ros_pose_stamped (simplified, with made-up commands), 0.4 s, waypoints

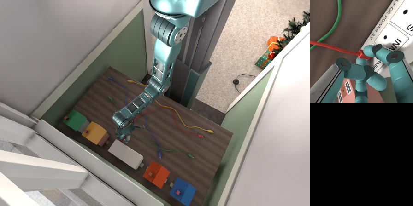R 425 4 44, 45 10 -89, 87 19 46, 21, tips 0 29 105, 12 7 153, -12 7 153. Base. Camera 463 307 1083, -29 -29 -91, -70 72 -1
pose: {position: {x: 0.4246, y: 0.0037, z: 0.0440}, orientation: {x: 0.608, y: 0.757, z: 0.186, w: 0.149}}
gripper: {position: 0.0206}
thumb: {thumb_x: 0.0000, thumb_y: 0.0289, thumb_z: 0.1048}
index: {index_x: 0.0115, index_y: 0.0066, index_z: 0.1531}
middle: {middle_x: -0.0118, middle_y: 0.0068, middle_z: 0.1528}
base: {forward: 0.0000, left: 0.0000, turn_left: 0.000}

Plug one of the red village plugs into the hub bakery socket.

pose: {position: {x: 0.4295, y: 0.0037, z: 0.0446}, orientation: {x: 0.607, y: 0.756, z: 0.191, w: 0.155}}
gripper: {position: 0.0299}
thumb: {thumb_x: 0.0000, thumb_y: 0.0290, thumb_z: 0.1034}
index: {index_x: 0.0174, index_y: 0.0106, index_z: 0.1520}
middle: {middle_x: -0.0178, middle_y: 0.0108, middle_z: 0.1518}
base: {forward: -0.0005, left: 0.0000, turn_left: 0.000}
